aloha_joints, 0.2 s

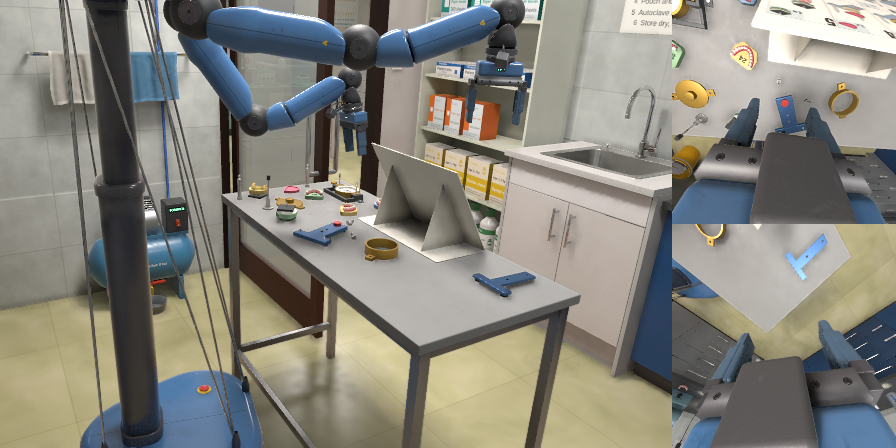R joints 20 75 37 0 -112 -90, 708 -447 451, 0 0 -100, 94 -35 0, 94. L joints -11 27 95 0 -114 22, 588 115 257, 13 -3 -99, 19 -98 5, 67. Torso joints 845. Base. Camera -28 -1563 648, 30 89 -34, 95 -30 4
[-0.195, 0.474, 1.651, 0.002, -1.992, 0.392, 0.71, 0.355, 1.309, 0.646, 0.001, -1.953, -1.568, 1.00, 0.845, 0.000, 0.000, 0.000]

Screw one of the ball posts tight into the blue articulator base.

[-0.118, 0.317, 1.841, 0.002, -1.994, 0.482, 0.32, 0.355, 1.311, 0.641, 0.001, -1.949, -1.569, 1.00, 0.845, 0.000, 0.000, 0.000]
